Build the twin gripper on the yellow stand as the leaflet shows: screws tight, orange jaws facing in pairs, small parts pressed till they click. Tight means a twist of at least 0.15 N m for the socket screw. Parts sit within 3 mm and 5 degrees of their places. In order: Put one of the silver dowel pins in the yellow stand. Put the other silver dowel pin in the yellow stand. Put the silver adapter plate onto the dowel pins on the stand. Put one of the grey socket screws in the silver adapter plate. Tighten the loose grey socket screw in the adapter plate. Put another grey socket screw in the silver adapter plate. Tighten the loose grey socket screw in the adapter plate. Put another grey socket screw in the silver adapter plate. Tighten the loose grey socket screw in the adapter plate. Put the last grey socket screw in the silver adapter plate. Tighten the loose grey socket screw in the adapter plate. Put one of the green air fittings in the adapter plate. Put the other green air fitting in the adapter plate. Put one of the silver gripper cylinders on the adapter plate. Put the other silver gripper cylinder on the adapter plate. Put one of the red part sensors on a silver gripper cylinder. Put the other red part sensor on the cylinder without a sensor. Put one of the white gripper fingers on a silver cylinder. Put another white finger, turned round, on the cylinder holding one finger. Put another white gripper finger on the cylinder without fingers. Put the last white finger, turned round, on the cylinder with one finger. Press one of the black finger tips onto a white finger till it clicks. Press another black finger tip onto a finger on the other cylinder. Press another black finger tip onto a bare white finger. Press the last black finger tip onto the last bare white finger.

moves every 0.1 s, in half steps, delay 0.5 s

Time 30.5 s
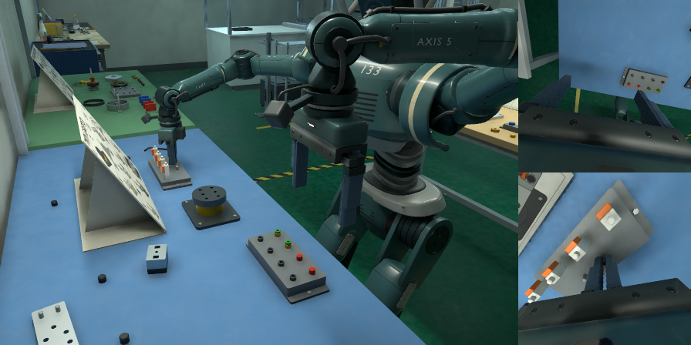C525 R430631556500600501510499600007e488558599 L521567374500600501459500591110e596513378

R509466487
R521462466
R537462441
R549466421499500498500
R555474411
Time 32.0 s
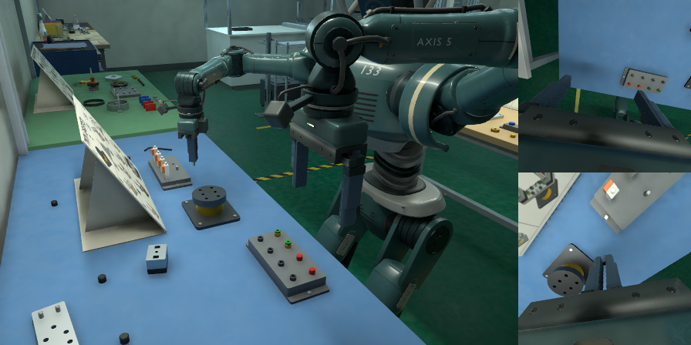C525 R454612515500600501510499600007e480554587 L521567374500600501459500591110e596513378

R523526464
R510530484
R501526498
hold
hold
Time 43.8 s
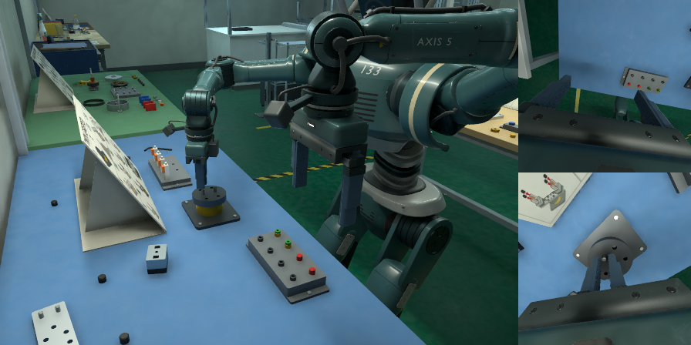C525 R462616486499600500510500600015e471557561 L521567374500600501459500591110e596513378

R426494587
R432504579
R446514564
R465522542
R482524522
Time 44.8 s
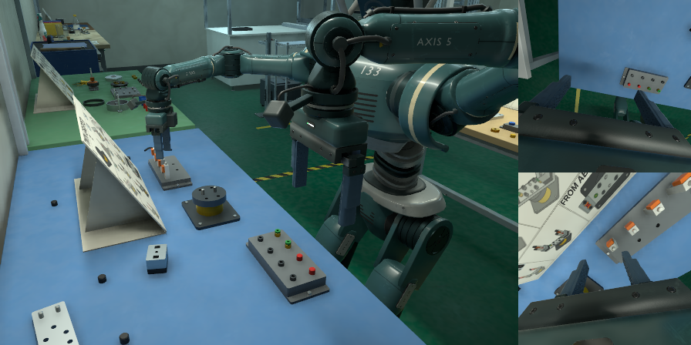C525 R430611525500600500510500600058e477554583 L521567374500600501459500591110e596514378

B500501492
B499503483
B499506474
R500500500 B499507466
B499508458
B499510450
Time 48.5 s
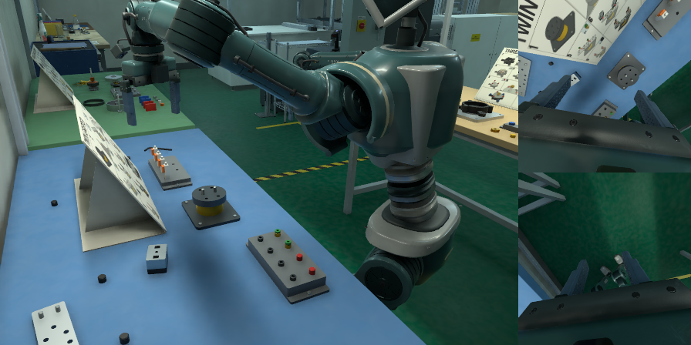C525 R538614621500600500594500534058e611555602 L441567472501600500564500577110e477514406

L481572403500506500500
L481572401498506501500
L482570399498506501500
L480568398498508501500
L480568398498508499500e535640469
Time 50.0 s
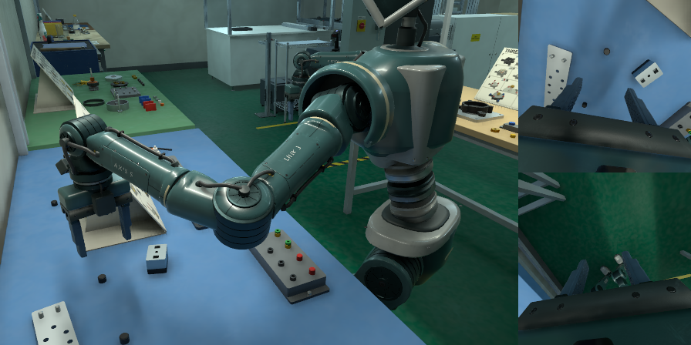C525 R538614621500600500594500534058e611555602 L427611405500600501577499564074e494573376

L486534460
L493530483
L496518495
L498506499
hold
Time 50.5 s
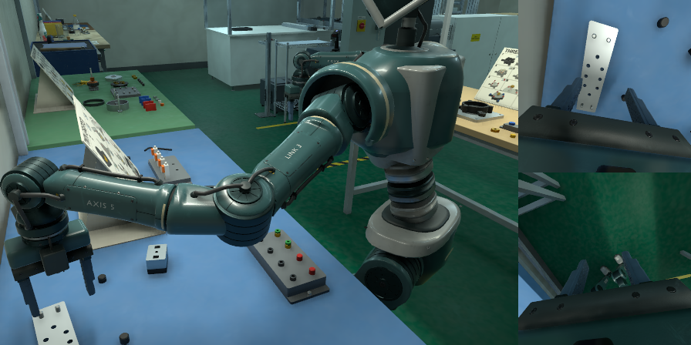C525 R538614621500600500594500534058e611555602 L419618377501600501583499556074e493571375

hold
L498512501
L498526501
L499538502e499500502
L497542503
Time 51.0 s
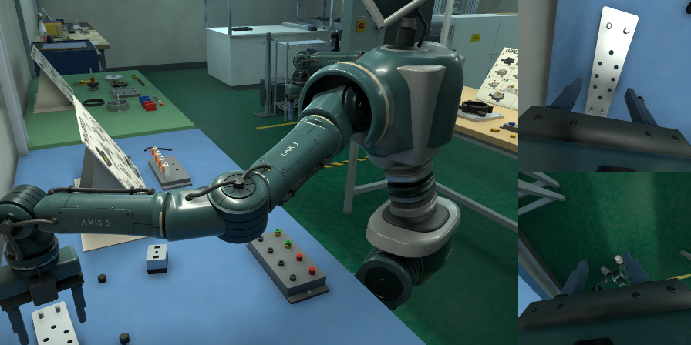C525 R538614621500600500594500534058e611555602 L417625371500600501584500555074e492570376

L497538503
L498530501498500501460
L500516500498500501460
L500504500501500502460
L500500500500500500460
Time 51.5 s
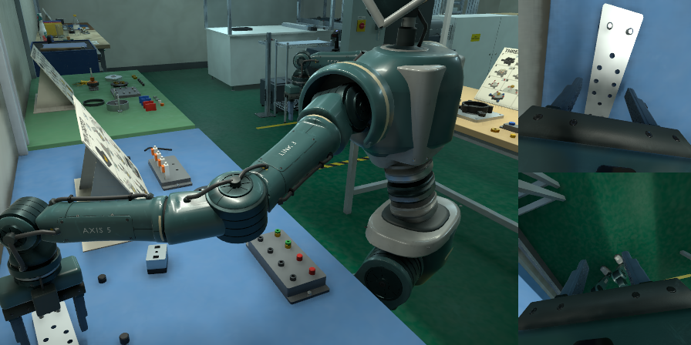C525 R538613621500600500594500534058e611555602 L417631372500600500583500555074e491570377

L500500500500500500490
L500500500500500500490
L500500500500500500490
L500498500
L500492500
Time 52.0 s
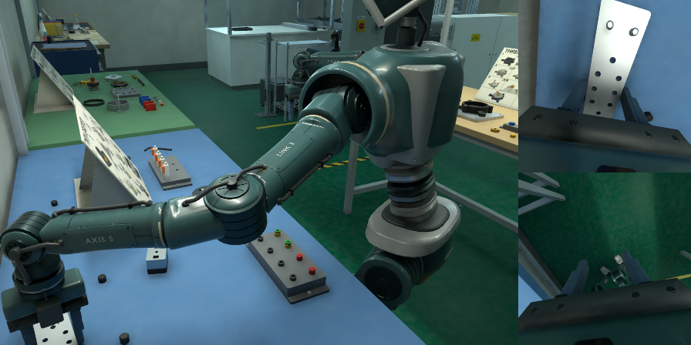C525 R538614621500600500594500534058e611555602 L416636372499600500583501555056e491572377

L500476500
L501456502
L502430506
L508406514
L522404539
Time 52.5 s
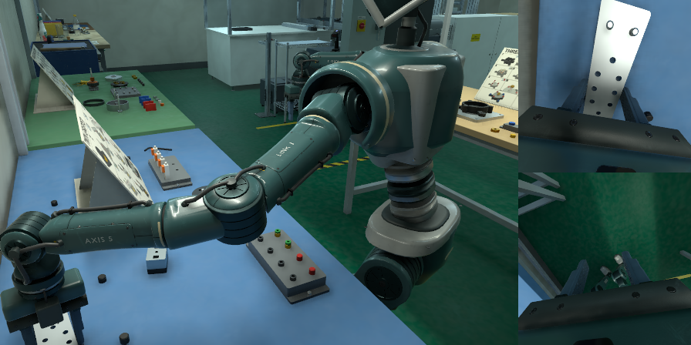C525 R538614621500600500594500534058e611555602 L416636372500600500583500555056e491572378

L538418566502502499500
L551442585502504499500
L557462600e524514489
L561472605499504498500e522490483
L564474608e513488488
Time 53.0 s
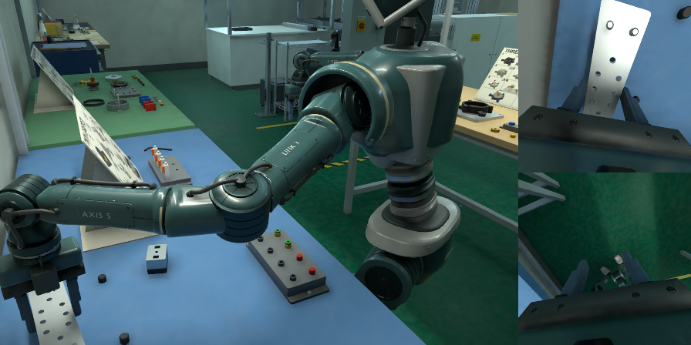C525 R538613621500600500594500534058e611555602 L418619374499600500583501555056e493569375

L562474611502504499500e504484493
L560476611504504499500e493478498
L559476612501504498500e480472504
L556474611501504498500e468468512
L553472614502506499500e458456519
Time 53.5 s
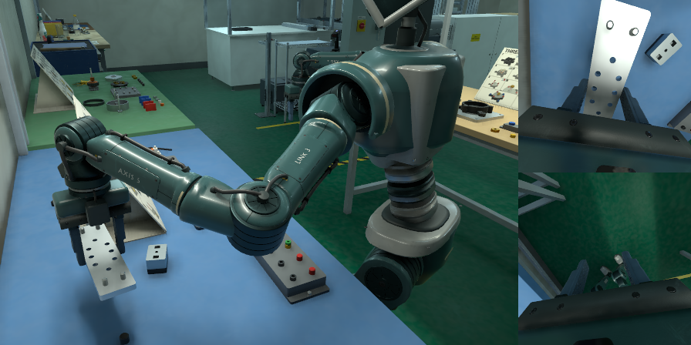C525 R538614621500600500594500534058e611555602 L432606399499600499585501553056e499572372

L551472616e451440525
L548472617502504499500e443424538
L543470616502506499500
L539468618
L536468619502504499500
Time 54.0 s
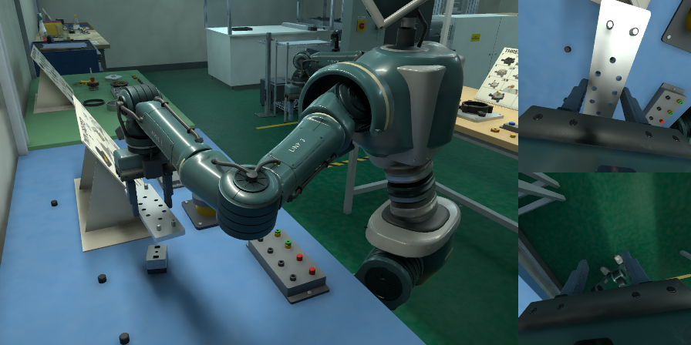C525 R538614621500600500594500534058e611555602 L447600425500600499587501550056e496566373

L534474619501506498500
L532480616e460418602
L527506596502504499500
L520532573
L511554545
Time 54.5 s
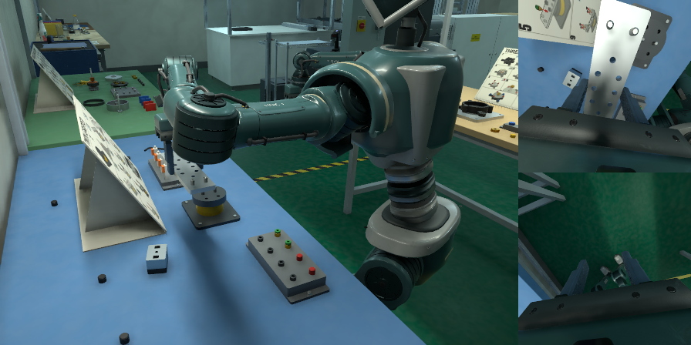C525 R538614621500600500594500534058e611555602 L460592460499600499589501546056e480544385

L504568522e489496534
L500574508502500499500e493494525
L499570502e493494527
L500558500e494500523
L499544498
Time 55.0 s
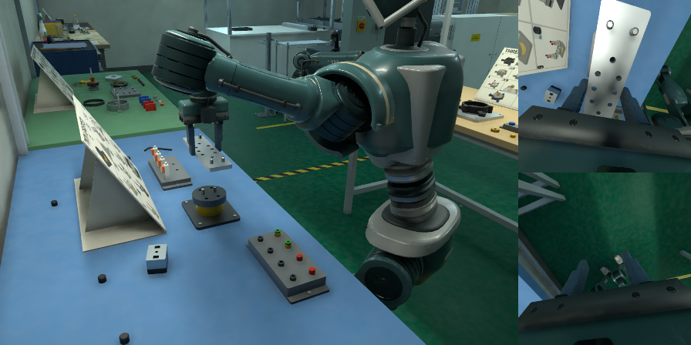C525 R538614621500600500594500534058e611555602 L467594485500600499591501542056e470525410

L498522499
hold
hold
hold
L500504500
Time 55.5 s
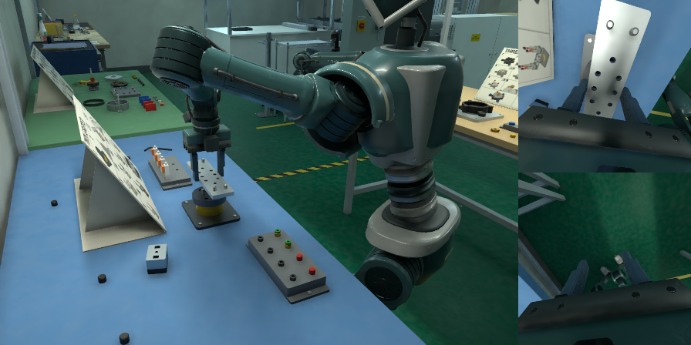C525 R538614621500600500594500534058e611555602 L468613486500600500591500542056e467524418

L500510500
L500512500
L500512500
L502514499
L502518499e498496515
L500520500e499492517
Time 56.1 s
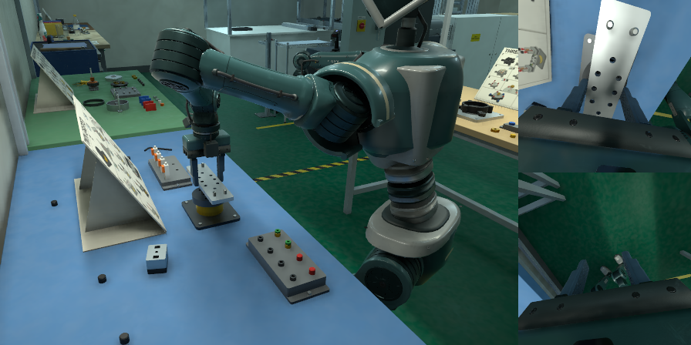C525 R538614621500600500594500534058e611555602 L467615486500600500591500542056e467526419

L500518500e499494517
Le500496508
L500502500
hold
hold
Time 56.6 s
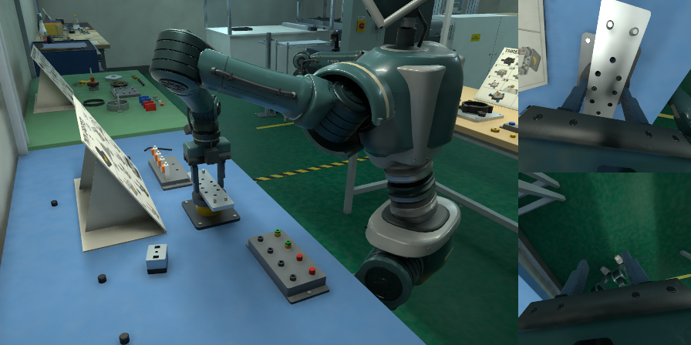C525 R538613621500600500594500534058e611555602 L468619486500600500591500542056e466526422

L500504500500500500514
L500504500500500500509
hold
hold
L500492500
L500478500
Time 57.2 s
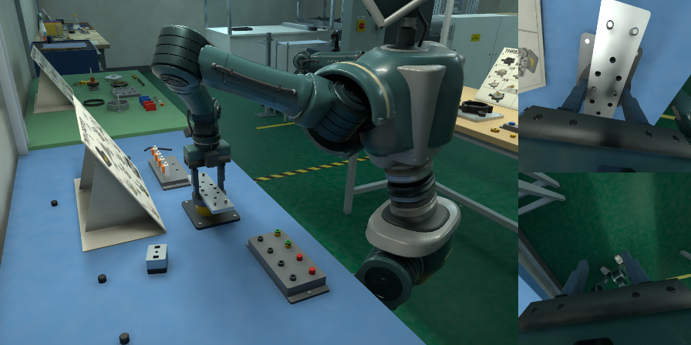C525 R538614621500600500594500534058e611555602 L468622486500600500591500542056e466525424

L498466492
L491460478
L478464454500500500461
L466470429
L458480408
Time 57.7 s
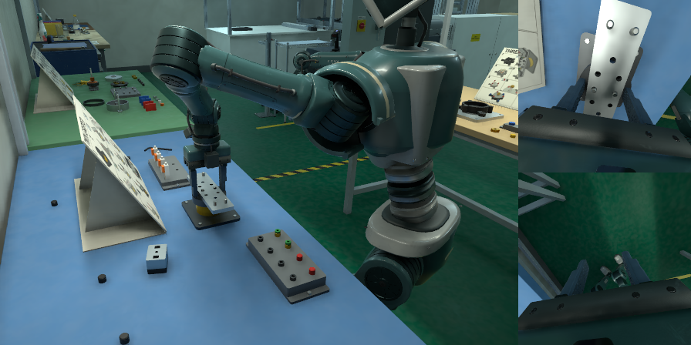C525 R538614621500600500594500534058e611555602 L467622486500600500591500542065e466525424

L454488401
L453492399
L453492397e545594407
L452494395e549622421
L452494395e549636441
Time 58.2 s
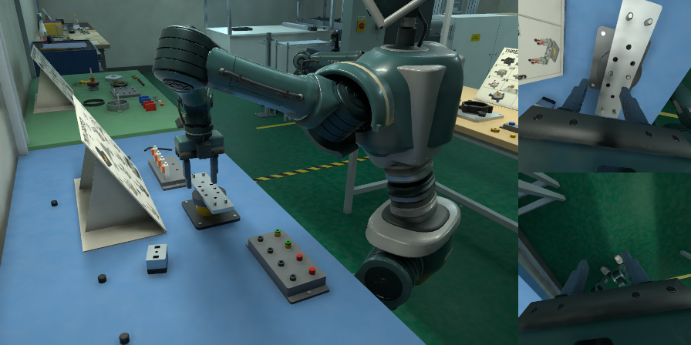C525 R538614621500600500594500534058e611555602 L463612477500600501591500542051e470525409

L453496397e545628468
L454496397496498499500
L459500404
L465510419
L471520440
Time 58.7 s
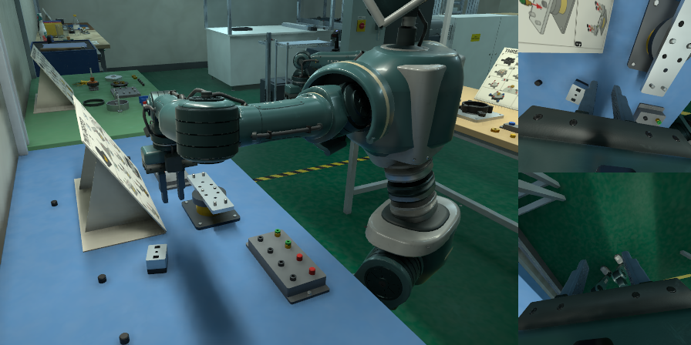C525 R538613621500600500594500534058e611555602 L450609450500600501591499542026e483547382

L481524464
L490520482
hold
L499502498
hold
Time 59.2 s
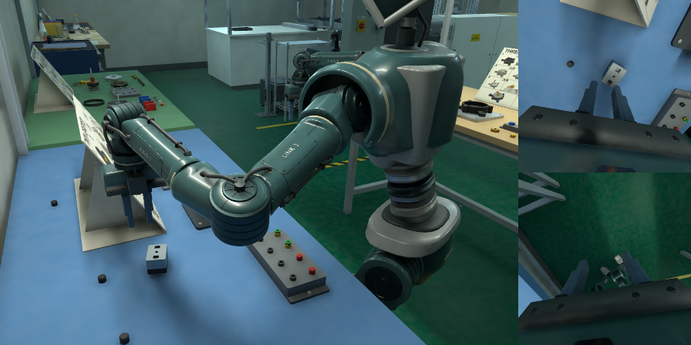C525 R538614621500600500594500534058e611555602 L439609425501600501591499542026e493572376

hold
B501499502
B502497506
B505493512
B508489519
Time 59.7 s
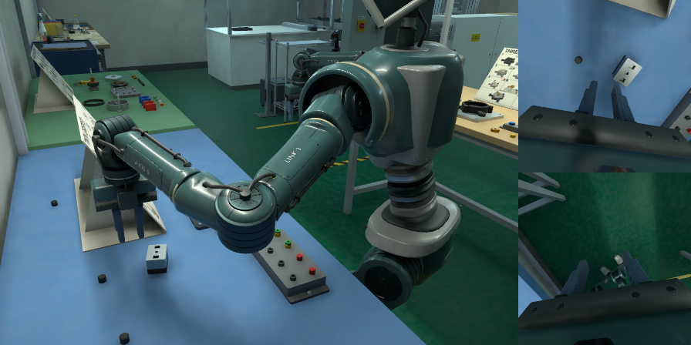C525 R538614621500600500594500534058e611555602 L436613420500600500591500542026e494574376

B511486525
B513483531
B515480537
B518477543
B520475547
B522472552
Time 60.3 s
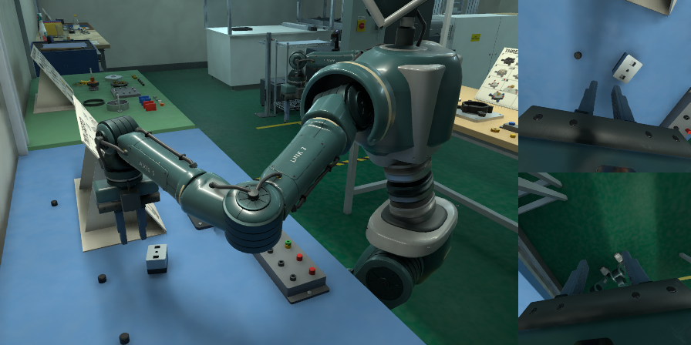C525 R535613622500600500593500537058e607555606 L438613419500600500589500545026e498574376

B524470555
B526468559
B527467562
B529466566
B529465567
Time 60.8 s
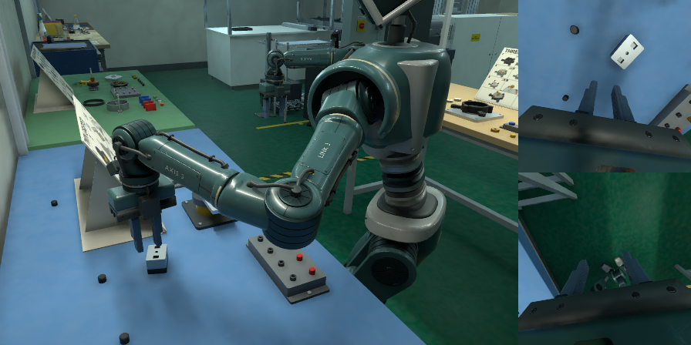C525 R515613627500600500587500549058e586555622 L447613412500600500582500557026e513574379

B530464568
B530463569
B530464569
B530464569
B530464568
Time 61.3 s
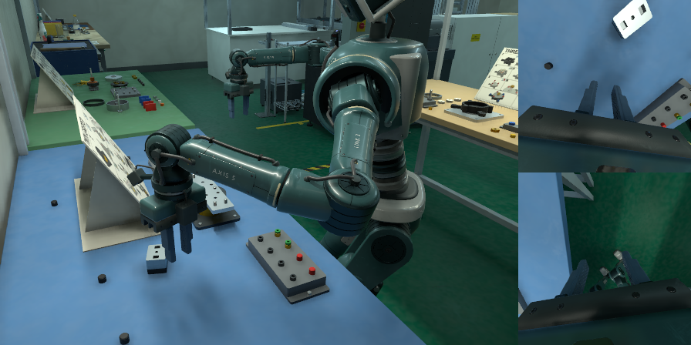C525 R477614630500600500572500569058e551555642 L464613405500600500566500575026e535574388

B529465566
B527466563
B526467561
B525469558
B523472553
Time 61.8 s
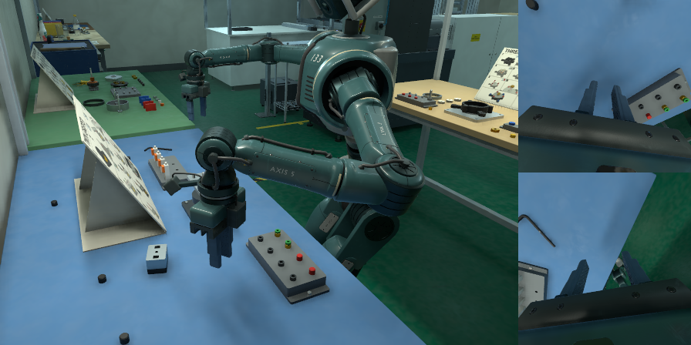C525 R442614624500600500554500584058e506555653 L482613402500600500546500589026e558574404

B521474549
B519477544
B516479539
B514482533
B511485527
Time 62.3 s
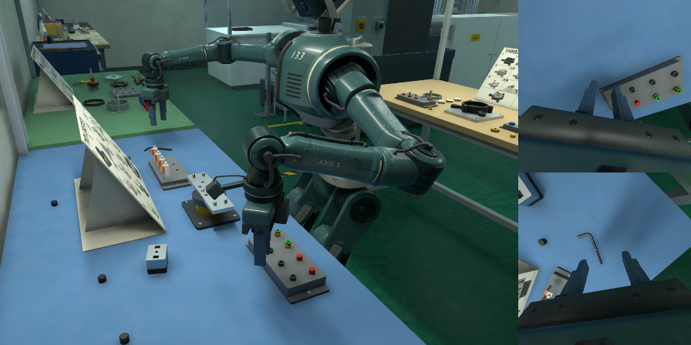C525 R408614609500600500532500595058e464555653 L501613403500600500523500597026e573574423

B509489521
B506492515
B503495508
hold
hold
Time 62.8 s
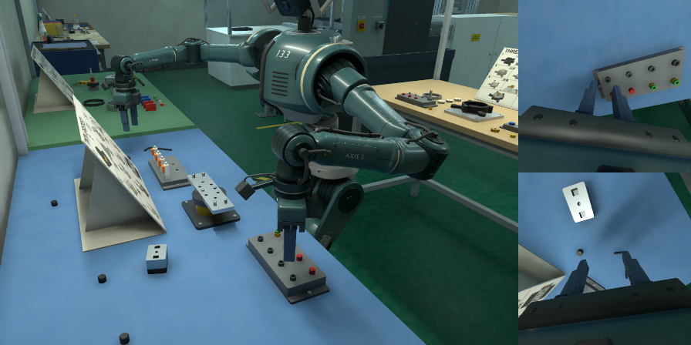C525 R385614592500600500514500599058e436555647 L514613407500600500505500600026e581574438

hold
hold
hold
L498502501500482500500
L496508501500464500500
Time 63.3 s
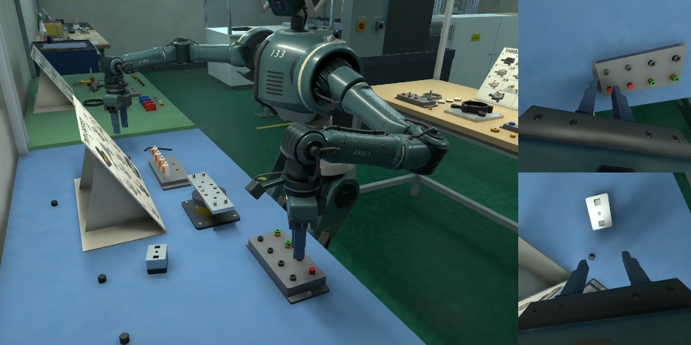C525 R380614587500600500509500600058e428555645 L518613409500600500500500600026e583574443

L492522502500448500500
L492536502500438500500
L494540500500456500500
L498538501500484500500
L500524500
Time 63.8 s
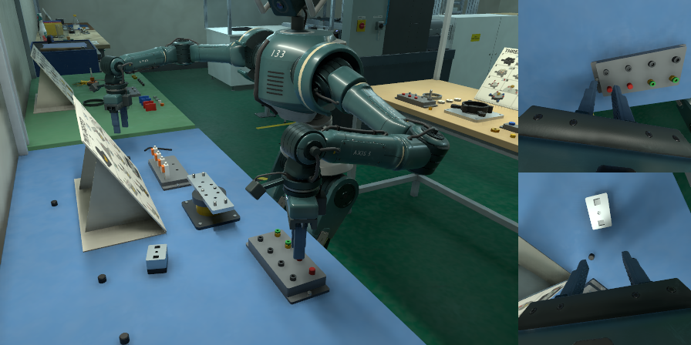C525 R380614587500600500509500600058e428555645 L518613409500600500495500600026e583574443

L500508500500500500500
hold
hold
L500512500
L498524501
